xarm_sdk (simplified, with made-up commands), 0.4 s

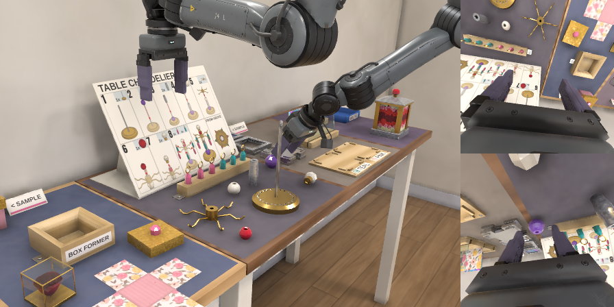R 391 -182 67, 57 -6 -82, 12 99 0, 57. L 499 177 274, 0 0 -100, 0 100 0, 94. Base. Camera -203 854 483, 57 -75 -34, -79 -61 3
right.set_servo_cartesian([390.7, -182.4, 66.9, 179.9, 34.9, 173.3])
right.set_gripper_position(515)
left.set_servo_cartesian([499.1, 177.0, 273.7, 180.0, 0.0, 180.0])
left.set_gripper_position(850)
base.move(0.0, 0.0, 0.0)

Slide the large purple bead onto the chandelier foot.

right.set_servo_cartesian([395.5, -182.3, 62.2, 179.7, 34.9, 173.3])
left.set_servo_cartesian([499.0, 177.1, 273.7, 180.0, 0.0, 180.0])
base.move(0.0, -0.1, 0.0)
